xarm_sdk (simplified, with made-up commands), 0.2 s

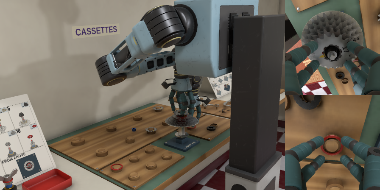R 283 -208 36, 0 0 -100, -11 99 0, 26, tips 19 -21 131, 19 21 131, -19 21 131, -19 -21 131. L 234 -59 150, 0 0 -100, 94 -34 0, 45, tips 19 30 131, 19 -31 131, -19 -31 131, -19 29 131. Base. Camera -427 887 530, 66 -71 -27, -74 -67 -4
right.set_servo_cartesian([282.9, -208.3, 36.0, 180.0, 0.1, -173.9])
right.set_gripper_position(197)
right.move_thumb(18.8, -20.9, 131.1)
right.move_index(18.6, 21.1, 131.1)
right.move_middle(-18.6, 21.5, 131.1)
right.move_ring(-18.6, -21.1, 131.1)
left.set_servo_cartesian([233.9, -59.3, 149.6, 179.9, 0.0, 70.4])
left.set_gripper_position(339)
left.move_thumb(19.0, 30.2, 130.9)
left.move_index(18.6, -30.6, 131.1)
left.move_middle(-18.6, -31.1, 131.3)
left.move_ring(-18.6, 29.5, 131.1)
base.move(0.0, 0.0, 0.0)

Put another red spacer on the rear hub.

right.set_servo_cartesian([282.7, -208.8, 25.8, 179.9, 0.1, -173.9])
right.move_thumb(18.8, -20.9, 131.6)
right.move_index(18.6, 21.4, 131.4)
right.move_middle(-18.6, 21.7, 131.4)
right.move_ring(-18.6, -21.0, 131.7)
left.set_servo_cartesian([232.7, -59.3, 148.0, 179.9, 0.1, 70.4])
left.set_gripper_position(225)
left.move_thumb(18.6, 22.3, 129.3)
left.move_index(18.6, -17.8, 128.3)
left.move_middle(-18.6, -17.3, 128.4)
left.move_ring(-18.6, 17.4, 128.3)
